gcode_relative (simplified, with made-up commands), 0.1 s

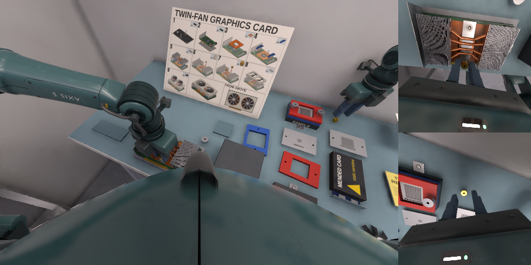R 498 -515 45, 2 1 -100, 10 -99 -1, 32. L 323 110 55, 0 0 -100, -52 -86 0, 20. Base. Head 0 54. Camera 102 0 477, 58 0 -81, 0 -100 0

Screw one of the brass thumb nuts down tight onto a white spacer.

T2 G91 G1 X0.0 Y0.0 Z0.0 A0.0 B0.0 C0.0 S29.6
